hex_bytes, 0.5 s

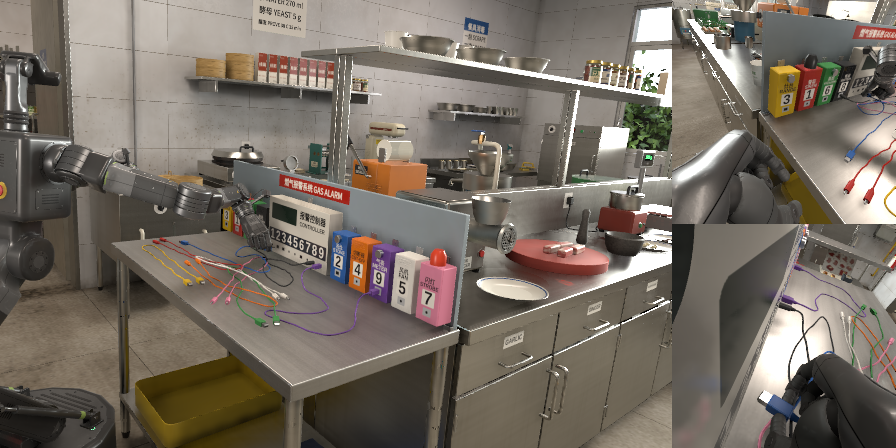R -212 492 1747, 26 95 17, 50 2 -87, 4, tips 21 32 107, 19 58 109, 7 45 62, -10 43 55, -22 42 50. L -722 392 2062, 27 74 -61, -91 0 -41, 13, tips 15 -27 124, 15 -66 125, 6 -44 74, -10 -41 66, -21 -39 59. Base. Camera 526, 1 21 98, 100 -6 0

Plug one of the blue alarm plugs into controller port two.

8467E58188818515D8FFF8008008008077EA7EC800800800800800800800800800800800800800800800DC7800800800800800800800800800800800800800800800800800800
